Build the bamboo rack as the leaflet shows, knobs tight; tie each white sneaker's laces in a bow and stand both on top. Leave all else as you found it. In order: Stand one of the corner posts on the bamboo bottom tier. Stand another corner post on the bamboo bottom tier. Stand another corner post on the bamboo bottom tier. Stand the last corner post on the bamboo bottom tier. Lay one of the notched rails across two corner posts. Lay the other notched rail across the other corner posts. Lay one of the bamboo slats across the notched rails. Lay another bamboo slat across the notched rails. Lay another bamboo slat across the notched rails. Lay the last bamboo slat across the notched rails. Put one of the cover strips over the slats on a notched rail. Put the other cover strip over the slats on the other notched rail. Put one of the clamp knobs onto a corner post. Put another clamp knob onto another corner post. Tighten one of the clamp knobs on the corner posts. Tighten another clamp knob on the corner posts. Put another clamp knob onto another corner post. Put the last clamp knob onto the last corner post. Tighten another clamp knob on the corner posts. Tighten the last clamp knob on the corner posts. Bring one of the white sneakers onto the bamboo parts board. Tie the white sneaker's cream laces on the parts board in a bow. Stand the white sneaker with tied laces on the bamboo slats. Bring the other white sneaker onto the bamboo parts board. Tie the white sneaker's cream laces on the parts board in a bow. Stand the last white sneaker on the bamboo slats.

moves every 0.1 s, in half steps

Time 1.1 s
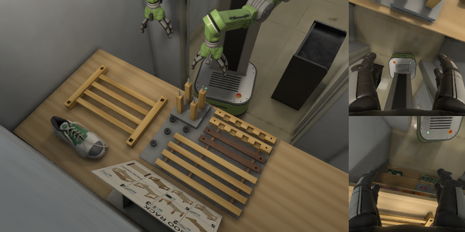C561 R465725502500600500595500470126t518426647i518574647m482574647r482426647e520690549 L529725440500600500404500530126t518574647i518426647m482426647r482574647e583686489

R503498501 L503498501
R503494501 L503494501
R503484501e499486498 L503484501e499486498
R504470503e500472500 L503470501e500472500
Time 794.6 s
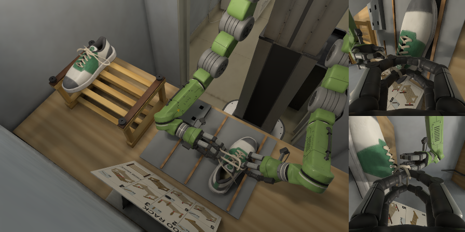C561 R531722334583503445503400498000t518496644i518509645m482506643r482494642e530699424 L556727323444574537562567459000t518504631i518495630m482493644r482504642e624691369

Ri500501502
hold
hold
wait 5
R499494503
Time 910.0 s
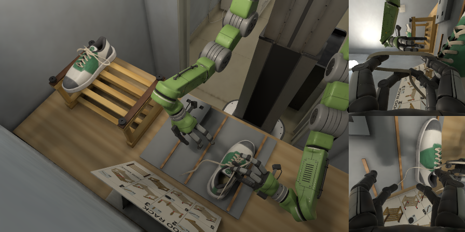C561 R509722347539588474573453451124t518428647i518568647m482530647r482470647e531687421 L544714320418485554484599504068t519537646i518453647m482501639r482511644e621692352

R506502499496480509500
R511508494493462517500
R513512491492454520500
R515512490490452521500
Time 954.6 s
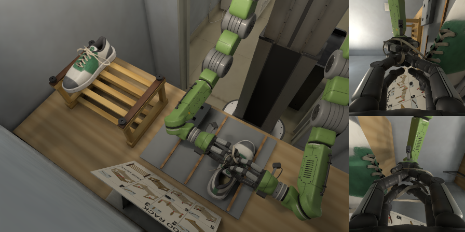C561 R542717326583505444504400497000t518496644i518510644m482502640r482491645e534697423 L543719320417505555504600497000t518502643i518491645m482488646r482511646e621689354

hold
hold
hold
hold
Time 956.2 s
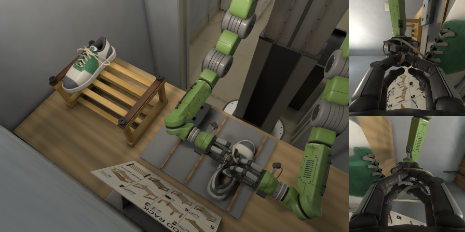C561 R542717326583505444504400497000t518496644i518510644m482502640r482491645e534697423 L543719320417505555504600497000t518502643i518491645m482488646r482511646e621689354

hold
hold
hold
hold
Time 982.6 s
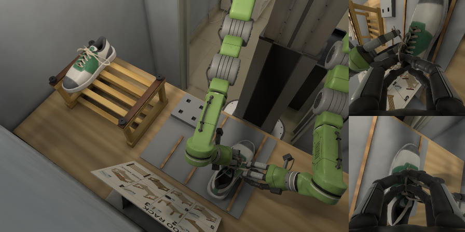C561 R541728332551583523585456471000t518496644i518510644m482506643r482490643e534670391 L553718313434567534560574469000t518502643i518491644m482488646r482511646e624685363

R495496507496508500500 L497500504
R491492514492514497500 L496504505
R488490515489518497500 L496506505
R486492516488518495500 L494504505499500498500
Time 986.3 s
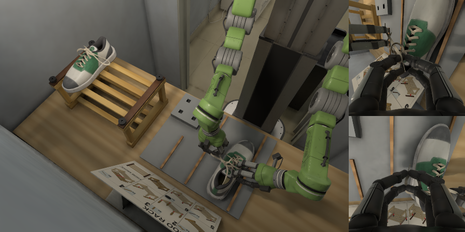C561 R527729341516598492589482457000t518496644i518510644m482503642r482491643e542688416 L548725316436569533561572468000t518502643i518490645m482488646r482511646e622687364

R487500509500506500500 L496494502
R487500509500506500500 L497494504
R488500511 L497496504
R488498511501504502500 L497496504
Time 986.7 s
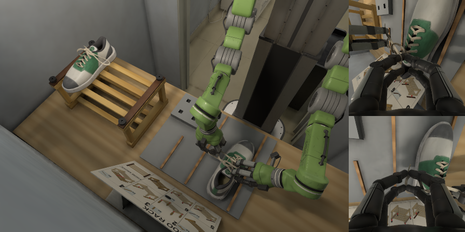C561 R525729342516598492587482454000t518496644i518511644m482503642r482492643e542688417 L546725317436569533561572468000t518502642i518490645m482488646r482511646e621687365

L498496501
R494500505500502500500
L504496498
hold
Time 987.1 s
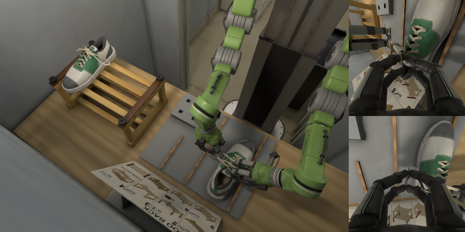C561 R524729343515598491586482453000t518496644i518511644m482503642r482492643e542688417 L546725317436569533561572468000t518502642i518490645m482488646r482511646e621687365

hold
R499502503508498498500
R500502500518494495500
R499504498521492493500
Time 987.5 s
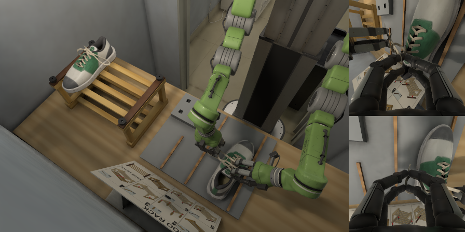C561 R524729342518598499587484454000t518496644i518511644m482503642r482492643e541685414 L546724317436569533561572468000t518502642i518490645m482488646r482511646e621687365

R498504496521494493500
R499504498521494493500
R499504498519494493500e485456458 Le499500494
R502504499519494493500
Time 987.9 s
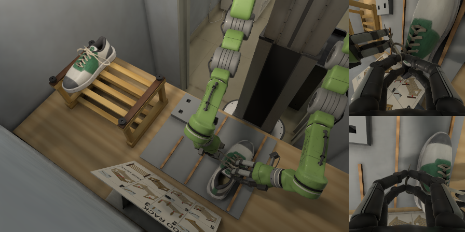C561 R524730341523596515588486455000t518496644i518511644m482503642r482492643e538677406 L546724317436569533561572468000t518502642i518490645m482488646r482511646e621687365

R502504499519494493500
R500502500512496496500
R499500503504498500500
R500498504
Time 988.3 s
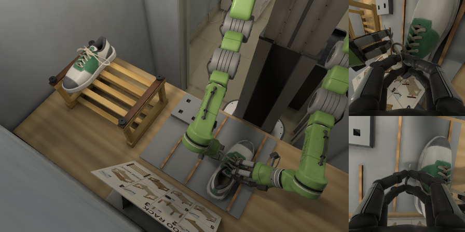C561 R524731341525594522589487456000t518496644i518511644m482503642r482492643e536672400 L546724316436569533561572467000t518502642i518490645m482488646r482511646e621687365

hold
Rm500504504r500491504
hold
Rr500492503
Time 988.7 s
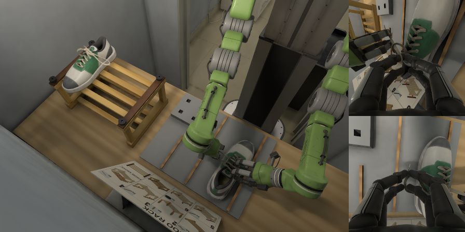C561 R524731341525594522589487456000t518496644i518510644m482507645r482485646e536672400 L546724317436569533561572467000t518502643i518490645m482488646r482511646e621687365

hold
Rm500501501
hold
hold
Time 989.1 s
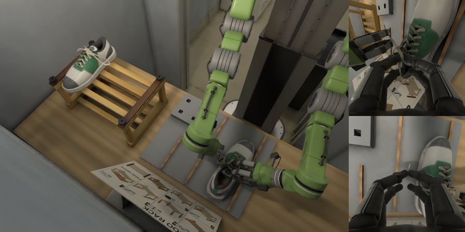C561 R524731341525594522589487456000t518496644i518510644m482508647r482483646e536672400 L546724316436569533561572467000t518502643i518491644m482488646r482511646e621687365

hold
hold
hold
Re498490496 L497490504e498502496
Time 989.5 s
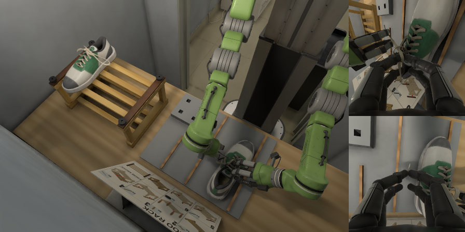C561 R524731341525594522589487456000t518496644i518510644m482508647r482483646e536672400 L546724316436569533561572468000t518502643i518491644m482488646r482511646e621687365

L496482505
L495480507
L497484506
L500490509
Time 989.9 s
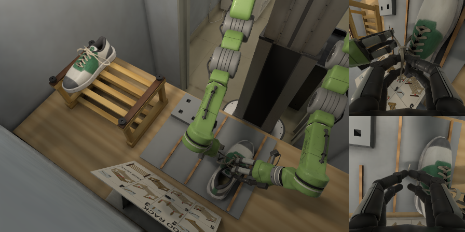C561 R524731341525594522589487456000t518496644i518510644m482508647r482483646e536671400 L545721317436569533561572467000t518502643i518491644m482488646r482511646e621687365

L503494510
hold
hold
hold
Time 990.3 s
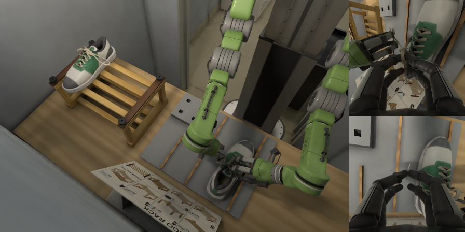C561 R524731341525594522589487456000t518496644i518510644m482508647r482483646e536671400 L545720318436569533561572467000t518502643i518491644m482488646r482511646e621687366

hold
hold
hold
hold
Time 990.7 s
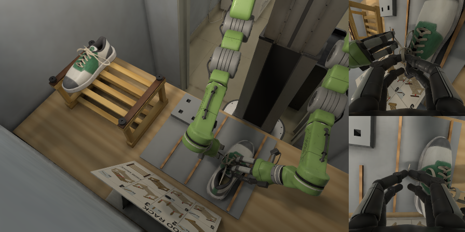C561 R524731341525594522589487456000t518496644i518510644m482508647r482483646e536671400 L545720318436569533561572467000t518502643i518491644m482488646r482511646e621687365

hold
hold
hold
hold
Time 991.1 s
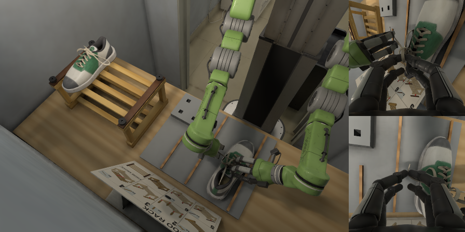C561 R524731341525594522589487456000t518496644i518510644m482508647r482483646e536671400 L545720318436569533561572467000t518502643i518491644m482488646r482511646e621687365

hold
hold
hold
Lm500496500r500505500
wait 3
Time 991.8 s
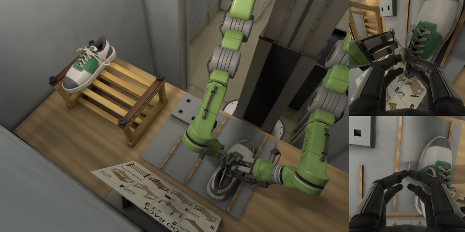C561 R524731341525594522589487456000t518496644i518510644m482508647r482483646e536671400 L545720318436569533561572467000t518502643i518491644m482484646r482516646e621687365

hold
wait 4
L496498500499510494500
L490500498498518488500
L487500496497524486500
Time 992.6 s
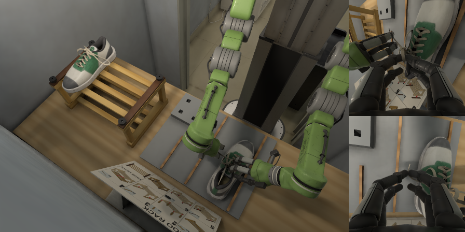C561 R524731341525594522589487456000t518496644i518510644m482508647r482483646e536671400 L545720318439571536562570464000t518502643i518491644m482484646r482516646e618685362

L487500496497524486500
L488498495496524484500
L489498497496522484500
L489500497496522484500
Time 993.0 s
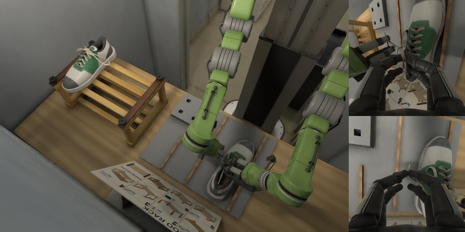C561 R524731341525594522589487456000t518496644i518510644m482508647r482483646e536671400 L542721316456578544562562451000t518502643i518491644m482484646r482516646e610678355

L487500497497524486500
L487498497497524486500
L487498497496522484500
L489498497496522484500
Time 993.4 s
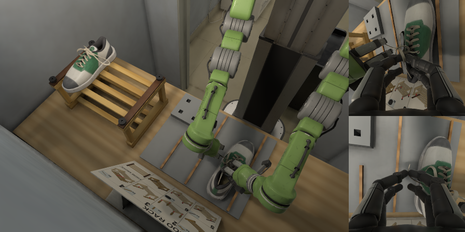C561 R524731341525594522589487456000t518496644i518510644m482508647r482483646e536671400 L540722316473583549558554440000t518502643i518491644m482484646r482516646e602670348

L487500497497524486500
L487498497497522486500
L489498497495520487500
L495498498495514491500
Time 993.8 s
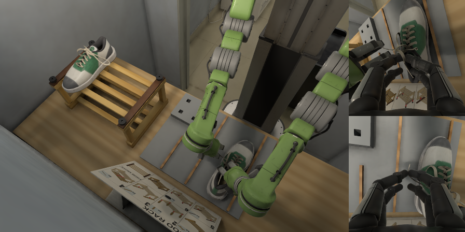C561 R524731341525594522589487456000t518496644i518510644m482508647r482483646e536671400 L537722314490586550553547430000t518502643i518491644m482484646r482516646e592661343

hold
hold
hold
hold
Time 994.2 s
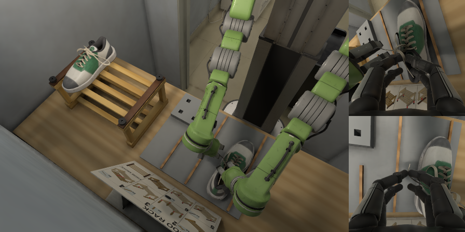C561 R524731341525594522589487456000t518496644i518510644m482508647r482483646e536671400 L537722314493587550552546428000t518502643i518491644m482484646r482516646e591660343

hold
L505496504
hold
hold
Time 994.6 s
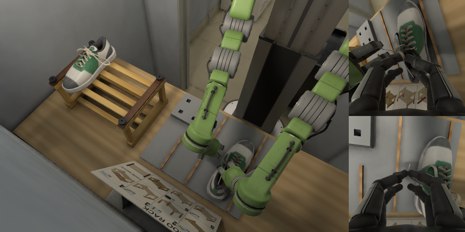C561 R524731341525594522589487456000t518496644i518510644m482508647r482483646e536671400 L537722314493587549552546428000t518502643i518491644m482484646r482516646e591661343

hold
L502504508
L501510511
L500512513
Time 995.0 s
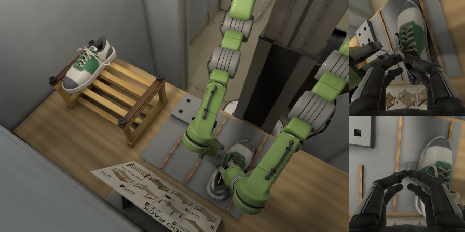C561 R524731341525594522589487456000t518496644i518510644m482508647r482483646e536671400 L537723315493587550552546428000t518502643i518491644m482484646r482516646e592662344

L500510513
L500510513
L500510513
L500506509
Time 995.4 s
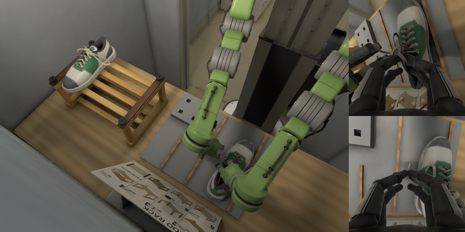C561 R524731341525594522589487456000t518496644i518510644m482508647r482483646e536671400 L537726317493587549552546428000t518502643i518491644m482484646r482516646e592664345

hold
hold
hold
L501500502
L497502499
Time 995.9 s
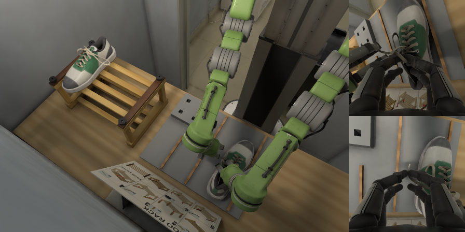C561 R524731341525594522589487456000t518496644i518510644m482508647r482483646e536671400 L537726317493587550552546428000t518502643i518491644m482484646r482516646e592664345

L496504497
L496504497
L496504497
L497502499
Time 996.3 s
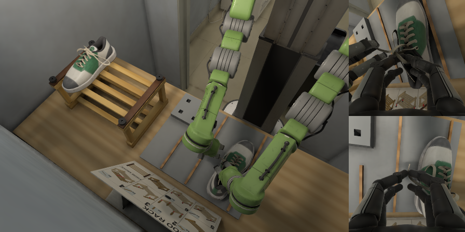C561 R524731341525594522589487456000t518496644i518510644m482508647r482483646e536671400 L535728316493586550552546428000t518502643i518491644m482484646r482516646e590663344

L498500501
hold
Lr500501501
Lr500502501
Lr500503502
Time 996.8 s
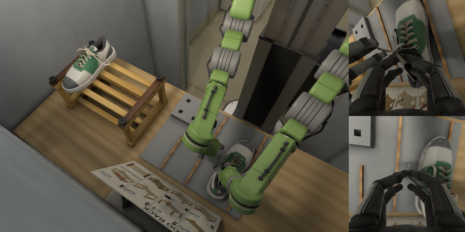C561 R524731341525594522589487456000t518496644i518510644m482508647r482483646e536671400 L535728316493587549552546428000t518502643i518491644m482484646r482516647e590663343

L497502499r500503501
L495504496r500503501
Lr500505500
Lr500507501
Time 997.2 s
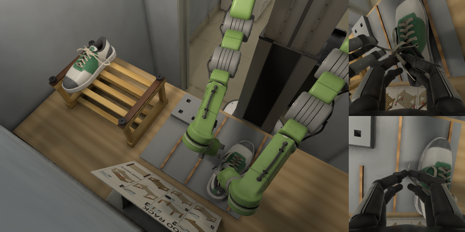C561 R524731342525594522589487456000t518496644i518510644m482508647r482483646e536671400 L534728315493587549552545428000t518502643i518491644m482484646r482513646e589662342

Lr500510501
Lr500512502
Lr500514502
Lm500515495r500505502
Lm500517493r500484493
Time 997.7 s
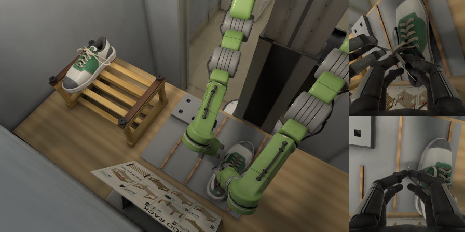C561 R524731342525594522589487456000t518496644i518510644m482508647r482483646e536671400 L534728315493587549552545427000t518502643i518491644m482491644r482515646e589662342

Lm500516493
L502502504m500510495
Lr500488494
Lr500487494
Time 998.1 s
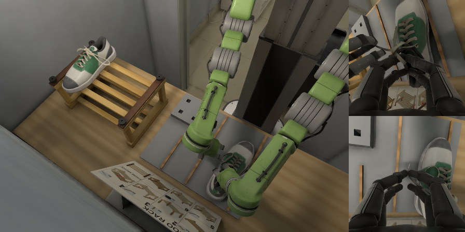C561 R524731341525594522589487456000t518496644i518510644m482508647r482483646e536671400 L534728315493587549552545428000t518502643i518491644m482495642r482510644e589662342

Lr500486493
hold
hold
Lr500485492
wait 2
R502492504499500498500 L505486504r500485492
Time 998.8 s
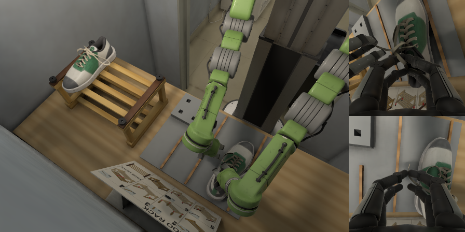C561 R524731341525594522589487456000t518496644i518510644m482508647r482483646e536671400 L534728315493587550552546428000t518502643i518491644m482495642r482509644e589662342

R504486503496500497500 L508476503
R504482503 L513474503498494501500
R504482503496502500500 L519480506497486504500
R504480500495502498500 L528486506496478505500
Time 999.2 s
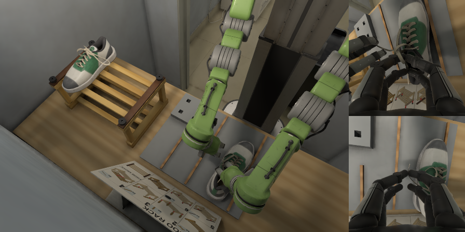C561 R525727341526595519588485456000t518496644i518510644m482508647r482483646e536670402 L536724315488587547556545430000t518502643i518491644m482495642r482509644e592663344

R507482501 L531492504494474505500
R507484501496500497500 L531496504493472504500
R508486498495502496500 L530498505493470504500
R509486495495502494500 L527496504494472505500
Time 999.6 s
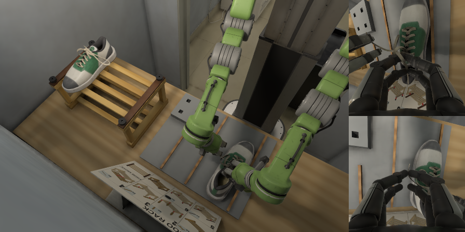C561 R526724340529594516588481456000t518496644i518510644m482508647r482482646e536669403 L542723315476589538568544441000t518502643i518491644m482495642r482509644e602672352

R511488494495502494500 L527498504494472505500
R512490496493502495500 L523498501493472504500
R512490496493502495500 L521500502495470503500
R512490496494502492500 L519500502495470503500
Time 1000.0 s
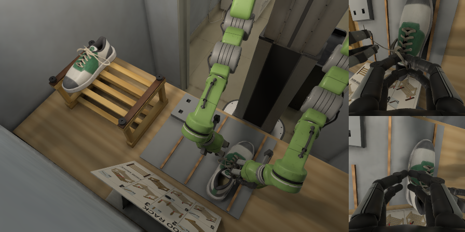C561 R529722339533594511586475456000t518496644i518510644m482508647r482482646e536669404 L546723315466590528578543455000t518502643i518491644m482495642r482509644e611678359

R511490494494502492500 L518502500494472501500
R513492495493502495500 L517502498494472501500
R513490495493502495500 L518502500494470501500
R513490495495502494500 L518502500494470501500
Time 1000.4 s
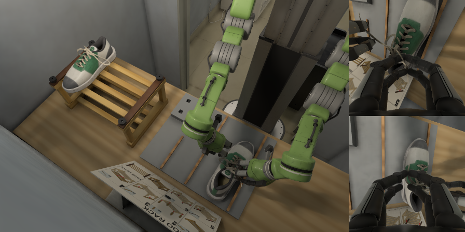C561 R531721337536593507585470456000t518496644i518510644m482508647r482482646e537669405 L549724314461591517585542468000t518502643i518491644m482495642r482509644e616683366

R512490496495502494500 L516502501495474503500r500485492
R508494498 L510500502496484502500
hold
hold
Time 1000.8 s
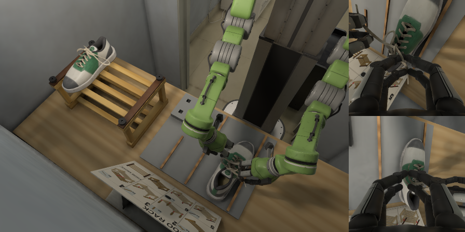C561 R533719336539592504583467456000t518496644i518510644m482508647r482482646e537669405 L552724313459590510588543478000t518502643i518491644m482495642r482509644e619685370

hold
L501500502500500500500
hold
R502504504494502497500 L502498504
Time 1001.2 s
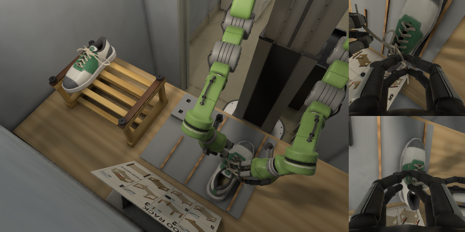C561 R532720336539592504583467456000t518496644i518510644m482508647r482482646e537669405 L552724313459590510588543478000t518502643i518491644m482494642r482509644e619685370

R503512501486506491500e499518523 Le499502498
R505520502480510488500
R504522500477512487500
R504524503477512485500
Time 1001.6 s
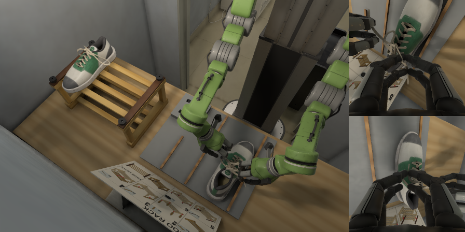C561 R534724335546588488577453456000t518496644i518510644m482508647r482482646e537675412 L552724314459590510588543478000t518502643i518491644m482495642r482509644e619685370

R504522500477510485500
R503516501481508490500
hold
R501500502
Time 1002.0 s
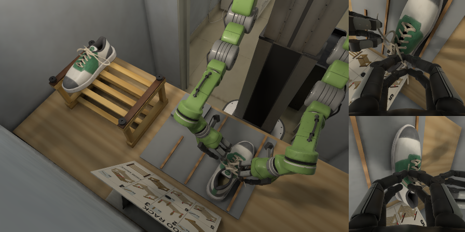C561 R534726335551583477572444458000t518496644i518510644m482508647r482482646e538681418 L552724313459590510588543478000t518502643i518491644m482495642r482509644e619685370

hold
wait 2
Rr500493500
hold
hold
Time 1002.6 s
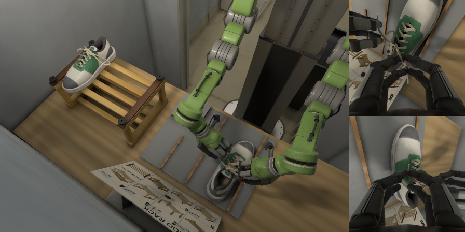C561 R534726335551583477572444458000t518496644i518510644m482508647r482477646e538681418 L552724313459590510588543478000t518502643i518491644m482495642r482509644e619685370

hold
hold
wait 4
R504504500
R508510498
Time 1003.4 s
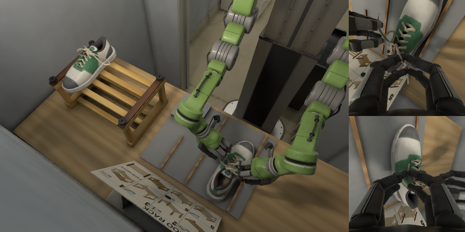C561 R534727335551583477572445458000t518496644i518510644m482508647r482476646e538682418 L552724313459590510588543478000t518502643i518491644m482495642r482509644e619685370

R511512499
R511512499
R508512498
R508510498
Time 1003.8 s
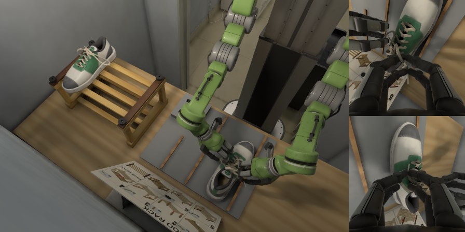C561 R536730334551583477572445458000t518496644i518510644m482508647r482476646e538683418 L552724313459590510588543478000t518502643i518491644m482495642r482509644e619685370

R508510498
R509510500
R504506500
R503502501
hold
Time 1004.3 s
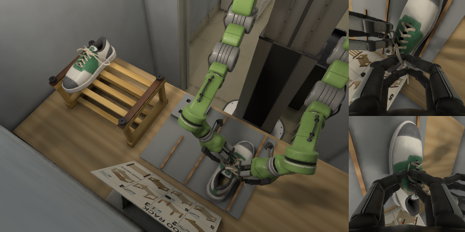C561 R537732333551583477572444458000t518496644i518510644m482507646r482476646e539684418 L552724314459590510588543478000t518502643i518491644m482495642r482509644e619685370

hold
Rr500510500
Rm500492495r500515496
Rm500490494r500516495
Rr500515494
